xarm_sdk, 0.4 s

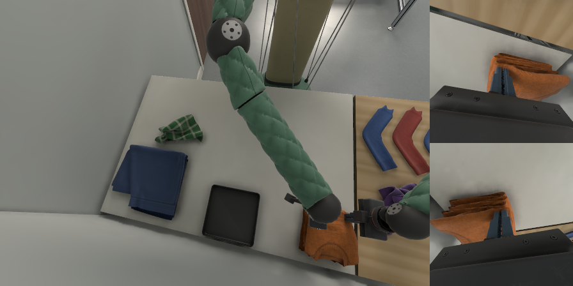R 956 105 81, -1 21 -98, -100 -4 0, 4. L 952 218 81, 0 -21 -98, 100 3 0, 3. Base. Camera 1038 -136 881, -32 -19 -93, -21 97 -13
right.set_servo_cartesian([955.5, 105.3, 80.8, 179.8, 12.2, -87.7])
right.set_gripper_position(31)
left.set_servo_cartesian([951.6, 217.6, 80.9, -179.8, 12.3, 91.9])
left.set_gripper_position(20)
base.move(0.0, 0.0, 0.0)

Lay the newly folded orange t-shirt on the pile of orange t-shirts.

right.set_servo_cartesian([955.4, 104.9, 78.2, 179.7, 12.1, -87.7])
right.set_gripper_position(70)
left.set_servo_cartesian([951.0, 217.2, 76.5, -180.2, 12.2, 91.8])
left.set_gripper_position(67)
base.move(-0.1, 0.0, 0.0)
